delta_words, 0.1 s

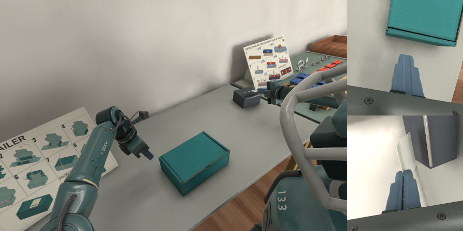R 413 484 831, -30 35 89, 11 94 -33, 0. L -133 478 425, 37 92 12, 54 -10 -84, 0. Base. Camera 633, -6 59 81, 100 10 0

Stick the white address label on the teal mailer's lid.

R left 41 up 5 near 30 tipnear 1 ccw 3 tipright 1 L right 0 open 1 B500500500
